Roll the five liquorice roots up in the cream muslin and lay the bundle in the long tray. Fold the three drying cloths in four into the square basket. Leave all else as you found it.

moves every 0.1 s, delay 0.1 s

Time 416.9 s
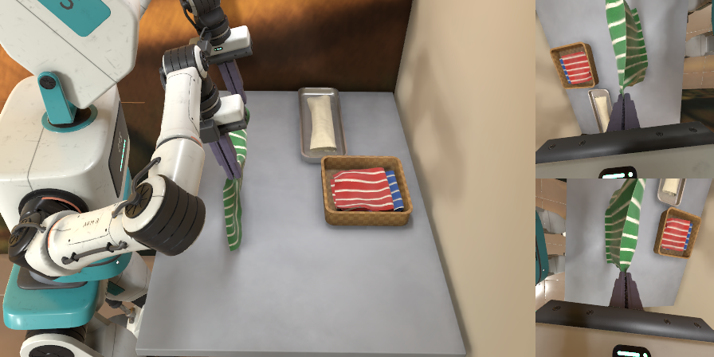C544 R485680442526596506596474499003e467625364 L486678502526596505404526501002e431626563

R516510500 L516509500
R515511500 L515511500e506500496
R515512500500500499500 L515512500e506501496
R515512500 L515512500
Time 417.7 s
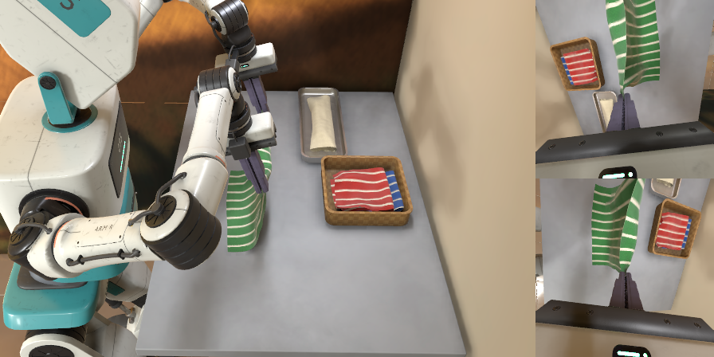C544 R499690442527596506596473499003e472632364 L500688502527596505404527501002e438629560

R513515500 L514515500
R513515500 L513515500
R512516500 L512516500
R511516500 L512516500
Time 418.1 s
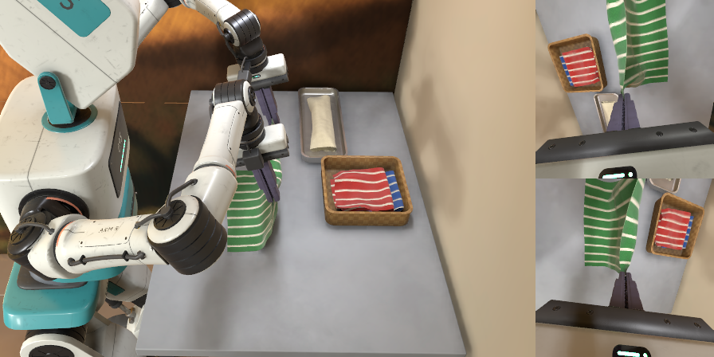C544 R505697442527596506596473499003e473635364 L505695502527596505404527501002e442632558

R511516500 L510516500
R510516500 L510516500500500499500
R509517500 L510516500
R509517500500500499500 L509517500
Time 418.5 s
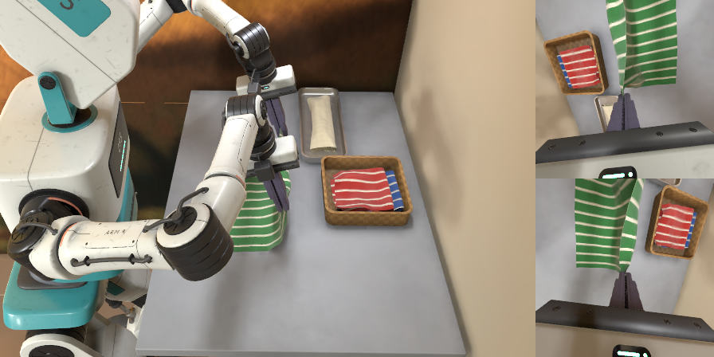C544 R509704442527596506596473499003e476639365 L510702502527596505404527501002e445635557

R509516500 L508516500
R508514500 L508515500e505503497
R506513500 L507513500
R505510500 L505510500
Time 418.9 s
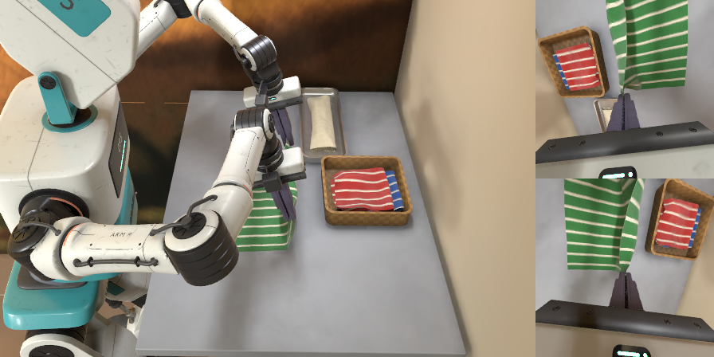C544 R513711442527596506596473499003e477643365 L514709502527596505404527501002e448638556

R503505500 L502505500
hold
L500500500
hold
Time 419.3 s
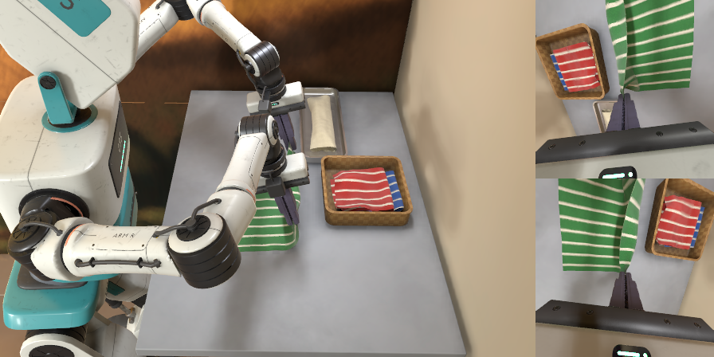C544 R515714442528596506596472499003e478644365 L515712502527596505404527501002e449639556

hold
R497503500 L496502500500500499500
R494506500500500499500 L492505500500500498500
R492508500500500498500 L490507501500500498500
R491508500 L489508501501500498500
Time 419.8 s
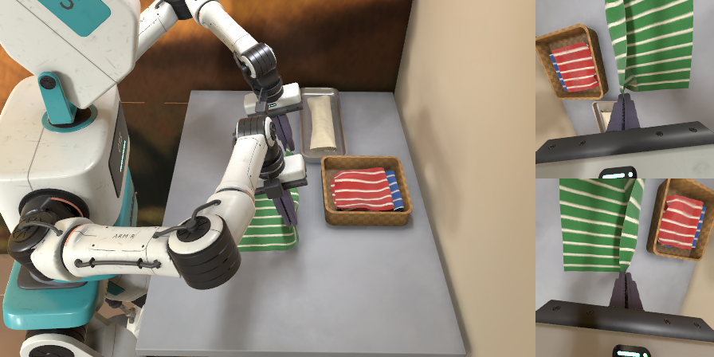C544 R513715442528596506596472499003e478645365 L514713502529596505404529501002e448639557

R491508500500499499500 L488508501501499497500
R491508500500499498500 L488508501500499497500
R489508500500500498500 L486508501500500497500
R487508500500500498500 L484508501
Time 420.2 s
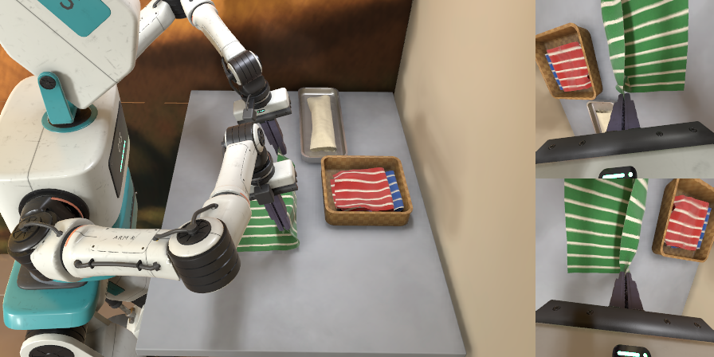C544 R509719442531595507595469499003e478645364 L509717502533594506406533501002e446639560

R486509500e499497501 L483508501501500498500
R486508500500500499500e499496501 L483508500501500498500
R487506501500500499500e500498501 L485506500500500498500
R489505500500500499500e501501501 L488504501
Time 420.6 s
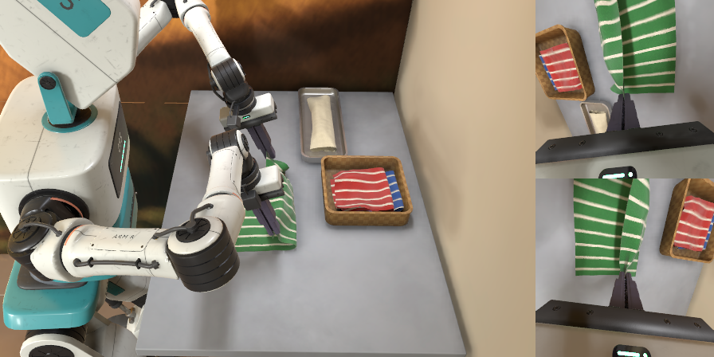C544 R503723442533594507594467499003e478645364 L501721503537593507407537501002e442641564

R494504500 L493503501
hold
R500500500
L500500500500500499500
